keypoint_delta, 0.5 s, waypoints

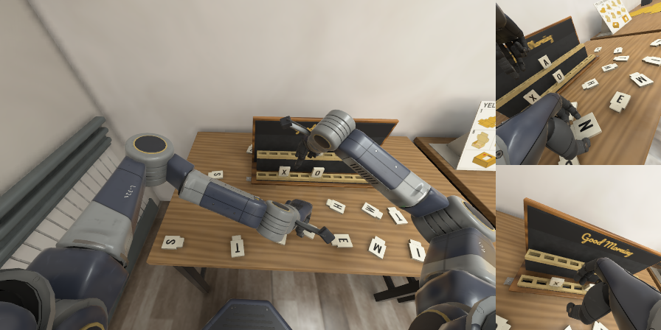R 175 434 438, -18 98 3, 37 4 93, 42, tips 15 19 124, 23 76 126, 6 76 125, -10 40 66, -21 39 60. L 181 548 251, 27 96 -9, -51 6 -86, 24, tips 15 -18 124, 15 -71 125, 6 -43 65, -10 -41 58, -21 -40 53. Base. Camera 1418, 0 72 69, 100 0 0

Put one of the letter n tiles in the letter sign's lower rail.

R480532453370401480392474433t500501499i500501500m500500500l500500499 L356435531570478602515470582t501483497i502516497m500499498r499499498l500499499 B500500500
